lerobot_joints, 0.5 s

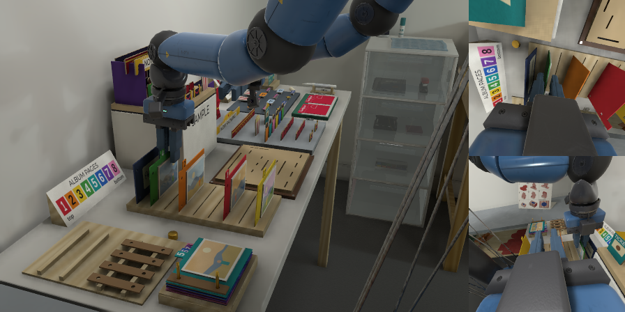R joints 5 27 46 75 -107 -113, 504 -47 223, -27 95 -14, 96 28 2, 18. L joints -17 28 57 -2 -82 -57, 581 66 99, 5 1 -100, -96 -26 -5, 16. Torso joints 830. Base. Camera -43 732 509, 51 -75 -42, -82 -57 0
{"right_j1.pos": 5.1, "right_j2.pos": 26.6, "right_j3.pos": 45.9, "right_j4.pos": 75.1, "right_j5.pos": -107.3, "right_j6.pos": -112.7, "right_grip.pos": 19, "left_j1.pos": -17.4, "left_j2.pos": 27.5, "left_j3.pos": 57.0, "left_j4.pos": -1.6, "left_j5.pos": -82.0, "left_j6.pos": -57.4, "left_grip.pos": 17, "t1.pos": 830.1, "forward.pos": 0.0, "left.pos": 0.0, "turn_left.pos": 0.0}

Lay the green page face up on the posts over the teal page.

{"right_j1.pos": 5.0, "right_j2.pos": 26.4, "right_j3.pos": 46.3, "right_j4.pos": 75.2, "right_j5.pos": -107.2, "right_j6.pos": -112.4, "right_grip.pos": 19, "left_j1.pos": -17.3, "left_j2.pos": 27.6, "left_j3.pos": 56.3, "left_j4.pos": -1.6, "left_j5.pos": -81.3, "left_j6.pos": -57.4, "left_grip.pos": 0, "t1.pos": 830.1, "forward.pos": -0.1, "left.pos": 0.0, "turn_left.pos": 0.0}
